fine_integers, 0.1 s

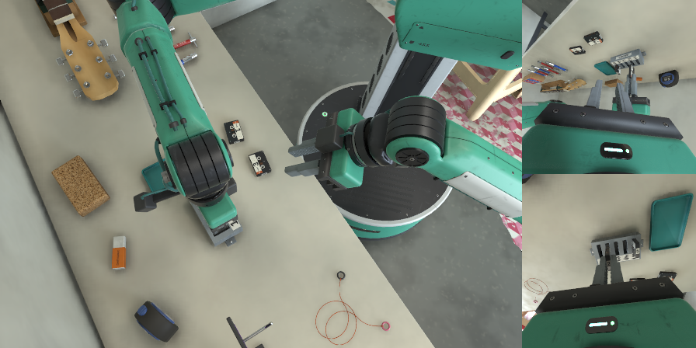R 554 -393 82, -1 0 -100, -71 -71 0, 7. L 461 -271 170, 4 -69 -72, 100 5 1, 26. Camera 760 -269 796, -39 -8 -92, -24 97 2
55434,-39270,8200,29014,-12025,-114,700,46092,-27141,17024,17246,18114,-6844,2600

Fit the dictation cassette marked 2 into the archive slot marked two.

55440,-39240,8004,29035,-12046,-61,0,46116,-27114,17012,17261,18109,-6859,2600
